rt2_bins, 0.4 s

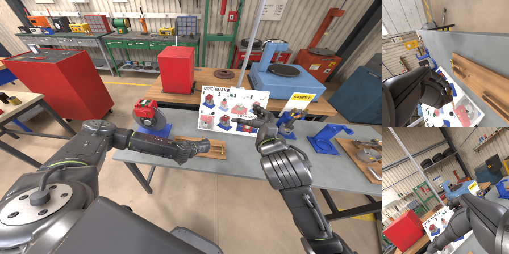R 489 -11 1192, 57 79 -23, 82 -56 9, 81, tips 13 -10 103, 18 89 104, 3 90 105, -11 90 102, -24 88 86. L 532 133 907, 81 30 -51, -23 95 19, 4, tips 12 -31 104, 20 -49 106, 5 -45 104, -9 -36 47, -18 -35 43. Base. Camera 128 32 1458, 64 27 -72, 38 -92 0

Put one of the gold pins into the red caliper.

0 128 128 128 128 128 128 0 128 128 128 128 128 128 128 128 128 128 128 128 128 128 128 111 192 158 162 130 128 255 128 127 128 128 129 127 128 129 127 128 128 128 128 128 128 128 128 128
